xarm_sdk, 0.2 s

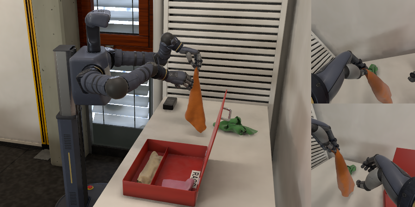R 531 -109 1133, 35 55 -76, 94 -19 29, 43, tips 15 18 124, 21 76 125, 4 76 125, -13 75 122, -28 78 109. L 600 20 1186, 32 -22 -92, -94 -17 -29, 0, tips 15 -42 125, 22 -53 126, 4 -51 126, -12 -47 122, -28 -49 110. Base. Camera 482 -1881 1747, -5 92 -38, 100 6 0
right.set_servo_cartesian([531.0, -109.1, 1133.2, 158.8, -35.6, 91.2])
right.set_gripper_position(378)
right.move_thumb(14.9, 17.9, 124.4)
right.move_index(21.0, 75.6, 125.0)
right.move_middle(4.2, 75.6, 125.1)
right.move_ring(-12.8, 75.5, 121.5)
right.move_little(-27.6, 77.5, 109.4)
left.set_servo_cartesian([600.1, 19.6, 1186.1, -162.6, -15.5, -84.5])
left.set_gripper_position(0)
left.move_thumb(15.4, -41.8, 125.3)
left.move_index(22.5, -52.8, 126.4)
left.move_middle(4.4, -51.5, 125.9)
left.move_ring(-12.5, -46.7, 122.0)
left.move_little(-27.9, -49.4, 109.6)
base.move(0.0, 0.0, 0.0)

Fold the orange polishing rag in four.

right.set_servo_cartesian([521.7, -115.1, 1123.2, 156.9, -39.8, 88.9])
right.set_gripper_position(380)
right.move_thumb(14.8, 17.5, 124.5)
right.move_index(20.8, 76.3, 125.0)
right.move_middle(4.2, 75.9, 124.9)
right.move_ring(-12.9, 75.7, 121.6)
right.move_little(-27.4, 77.4, 109.4)
left.set_servo_cartesian([600.9, 16.6, 1188.8, -162.8, -14.0, -78.1])
left.move_thumb(17.1, -65.0, 115.5)
left.move_index(19.9, -38.2, 120.4)
left.move_middle(4.8, -44.5, 122.4)
left.move_little(-27.8, -49.4, 109.6)
